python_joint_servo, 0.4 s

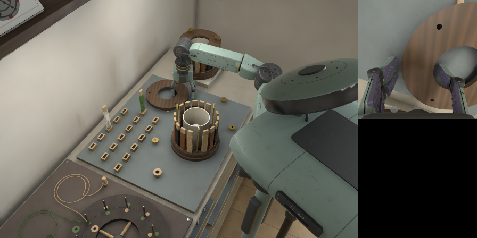R joints 56 104 -85 89 -76 95 74, 765 -100 902, 0 0 -100, 64 77 0, 75. Torso joints 600. Base. Camera -141 603 1916, 56 -42 -72, -60 -80 0
arm.servo_j([0.982, 1.818, -1.490, 1.548, -1.321, 1.655, 1.284])
arm.gripper.move(0.075)
torso.move(0.600)
base.move(0.000, 0.000, 0.000)

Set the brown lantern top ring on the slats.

arm.servo_j([0.982, 1.819, -1.489, 1.547, -1.320, 1.656, 1.284])
arm.gripper.move(0.042)
